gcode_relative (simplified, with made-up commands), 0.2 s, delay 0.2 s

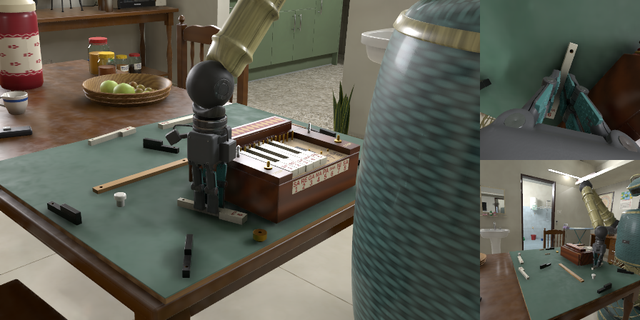R 543 13 40, 0 0 -100, 29 -96 0, 12. Base. Camera -169 682 508, 64 -68 -36, -72 -70 3

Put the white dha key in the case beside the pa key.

G91 G1 X-0.4 Y-0.5 Z39.6 A0.0 B-0.1 C-1.2 S7.7
